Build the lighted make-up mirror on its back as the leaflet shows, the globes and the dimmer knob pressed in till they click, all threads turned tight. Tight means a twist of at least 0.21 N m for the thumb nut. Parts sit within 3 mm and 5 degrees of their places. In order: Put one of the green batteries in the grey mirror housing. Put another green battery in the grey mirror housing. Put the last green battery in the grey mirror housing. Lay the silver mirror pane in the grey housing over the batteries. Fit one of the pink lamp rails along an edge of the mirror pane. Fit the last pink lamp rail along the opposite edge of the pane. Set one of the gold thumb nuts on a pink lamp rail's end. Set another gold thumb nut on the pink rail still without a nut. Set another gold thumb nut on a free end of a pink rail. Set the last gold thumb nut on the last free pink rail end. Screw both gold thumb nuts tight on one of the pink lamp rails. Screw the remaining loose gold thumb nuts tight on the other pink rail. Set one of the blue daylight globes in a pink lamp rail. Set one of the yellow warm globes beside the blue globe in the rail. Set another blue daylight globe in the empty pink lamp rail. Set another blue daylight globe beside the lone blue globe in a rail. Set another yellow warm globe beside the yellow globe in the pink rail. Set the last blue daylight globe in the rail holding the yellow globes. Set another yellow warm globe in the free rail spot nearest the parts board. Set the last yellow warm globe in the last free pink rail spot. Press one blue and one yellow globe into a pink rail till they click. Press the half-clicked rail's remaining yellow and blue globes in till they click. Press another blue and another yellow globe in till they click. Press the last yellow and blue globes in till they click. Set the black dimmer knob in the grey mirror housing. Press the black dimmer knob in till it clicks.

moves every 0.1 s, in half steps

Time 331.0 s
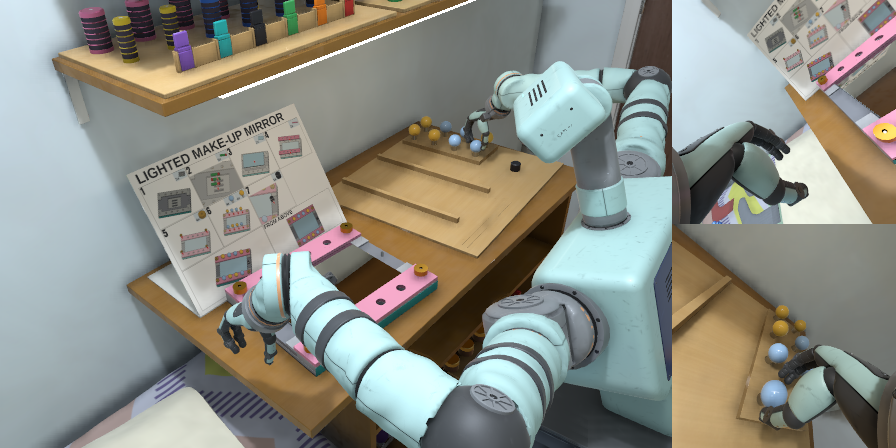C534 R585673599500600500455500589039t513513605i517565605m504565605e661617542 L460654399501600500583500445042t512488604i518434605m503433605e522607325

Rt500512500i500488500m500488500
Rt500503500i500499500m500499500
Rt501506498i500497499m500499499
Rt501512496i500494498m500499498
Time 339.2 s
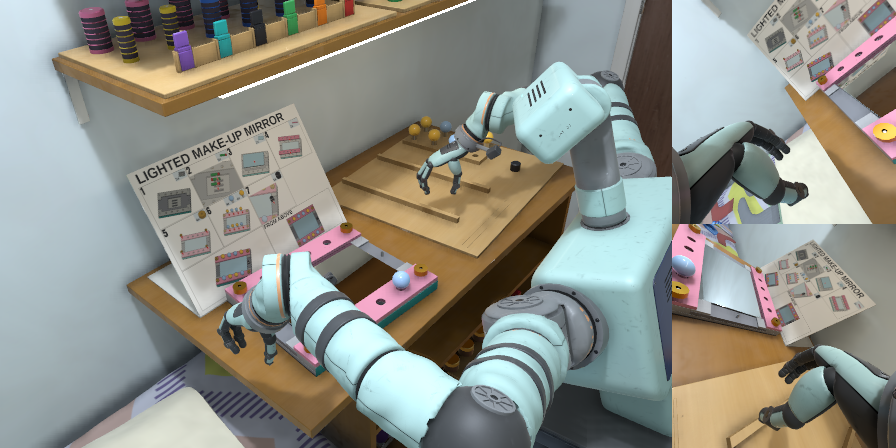C534 R550662526500600499401500511044t513511605i517567605m503568605e640621550 L460654399501600500583500445042t512488604i518434605m503433605e522607325

R559496614502486500500
R558498612500488500500
R558498612502490500500
R558496612502492500500
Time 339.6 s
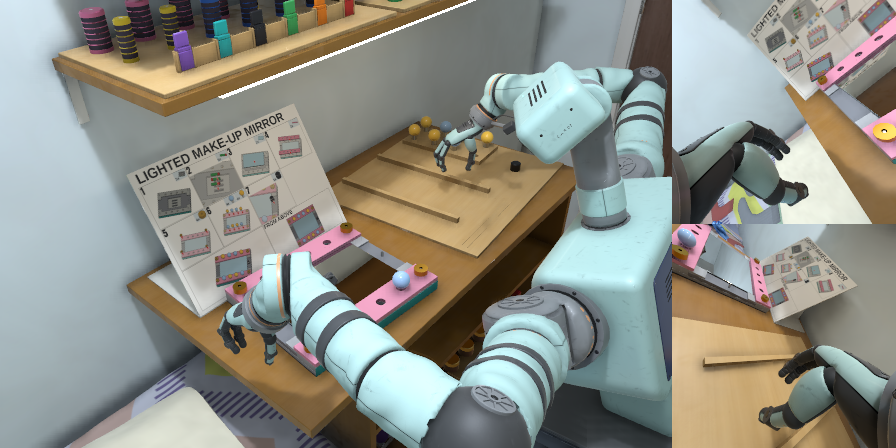C534 R563662551499600499400499503044t513511605i517567605m503568605e658618543 L460654399501600500583500445042t512488604i518434605m503433605e522607325

R558496612502492500500
R560498611
R560498609
R560496609
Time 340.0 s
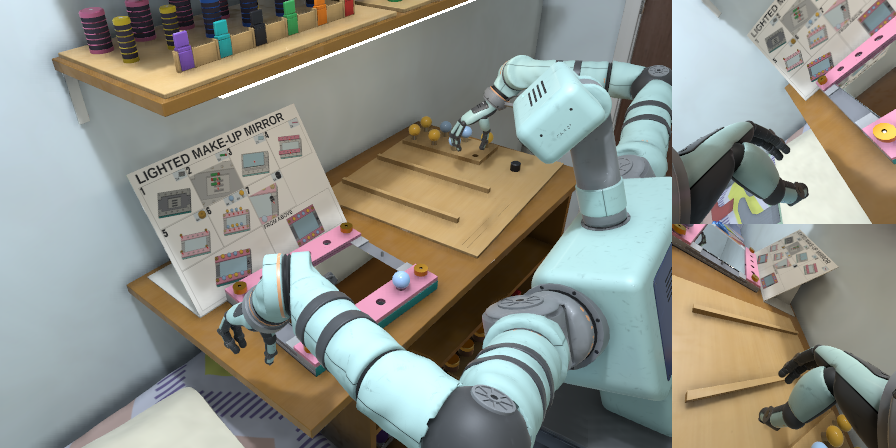C534 R577662576499600499400499501044t513511605i517567605m503568605e663616540 L460654399501600500583500445042t512488604i518434605m503433605e522607325

R558498610
R556498610502502498500
R555498608502504498500
R553500605502506500500e453522527
